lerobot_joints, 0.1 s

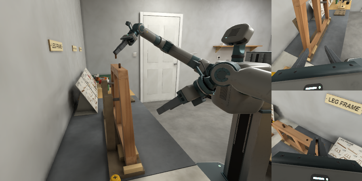R joints 123 33 -95 74 -72 59 6, 798 -133 508, 61 47 -64, 61 -79 0, 10. L joints 95 85 -77 128 -80 53 -2, 539 325 280, 56 -52 -64, -71 -70 -5, 72. Torso joints 595. Base. Camera 664 898 514, 0 -97 -26, -100 0 -1
{"right_j1.pos": 122.6, "right_j2.pos": 33.3, "right_j3.pos": -95.1, "right_j4.pos": 73.8, "right_j5.pos": -72.2, "right_j6.pos": 59.5, "right_j7.pos": 6.4, "right_grip.pos": 8, "left_j1.pos": 95.2, "left_j2.pos": 85.4, "left_j3.pos": -77.5, "left_j4.pos": 128.3, "left_j5.pos": -79.7, "left_j6.pos": 53.4, "left_j7.pos": -2.5, "left_grip.pos": 56, "t1.pos": 594.8, "forward.pos": 0.0, "left.pos": 0.0, "turn_left.pos": 0.0}

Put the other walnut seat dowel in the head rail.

{"right_j1.pos": 120.7, "right_j2.pos": 29.4, "right_j3.pos": -95.1, "right_j4.pos": 69.5, "right_j5.pos": -71.0, "right_j6.pos": 57.9, "right_j7.pos": 3.8, "right_grip.pos": 0, "left_j1.pos": 95.3, "left_j2.pos": 85.4, "left_j3.pos": -77.5, "left_j4.pos": 128.3, "left_j5.pos": -79.6, "left_j6.pos": 53.5, "left_j7.pos": -2.5, "left_grip.pos": 56, "t1.pos": 594.2, "forward.pos": 0.0, "left.pos": 0.0, "turn_left.pos": 0.0}
